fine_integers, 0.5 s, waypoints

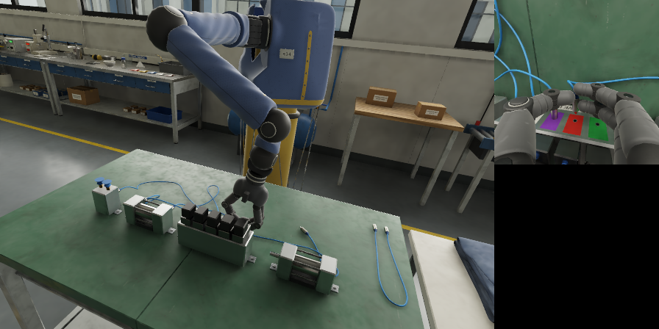R 765 -325 898, -8 -19 -98, 54 82 -20, 0, tips 0 -14 159, 15 4 161, -15 13 161. Base. Camera 1444 -451 1473, -87 17 -46, 15 99 8
76503,-32536,89831,-8854,-29736,3165,1,0,-1398,15919,1517,417,16080,-1517,1289,16080,0,0,0

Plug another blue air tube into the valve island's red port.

78295,-33628,89790,-8956,-29708,3168,0,0,-181,15108,1517,-598,15456,-1517,190,15477,-6,-1,-2
